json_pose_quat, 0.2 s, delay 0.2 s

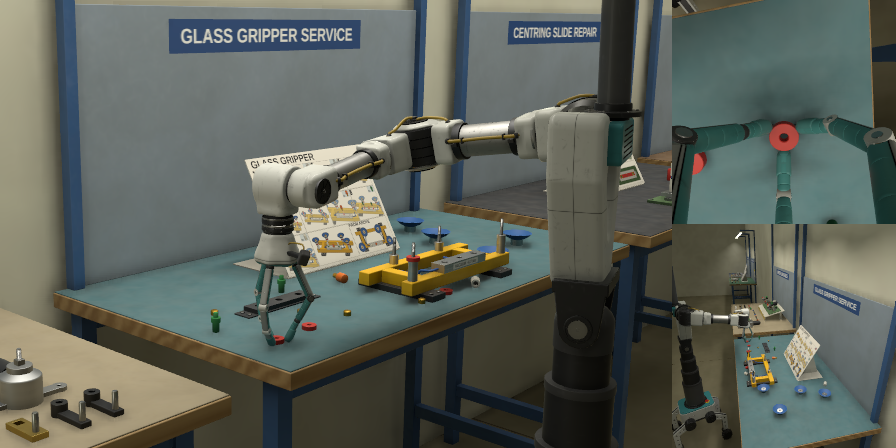R 561 53 12, 0 0 -100, 84 54 0, 28, tips 0 -20 199, 18 10 200, -18 10 199. Base. Camera -242 1658 618, 38 -90 -21, -92 -40 2
{"arm": {"position": [0.561, 0.053, 0.012], "rotation": [0.001, -0.481, -0.877, -0.002], "gripper": 0.028, "thumb": [0.000, -0.020, 0.199], "index": [0.018, 0.010, 0.200], "middle": [-0.018, 0.010, 0.199]}, "base": [0.000, 0.000, 0.000]}

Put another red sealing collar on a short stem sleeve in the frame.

{"arm": {"position": [0.561, 0.053, 0.011], "gripper": 0.011, "thumb": [0.000, -0.014, 0.198], "index": [0.008, 0.005, 0.197], "middle": [-0.009, 0.005, 0.197]}}
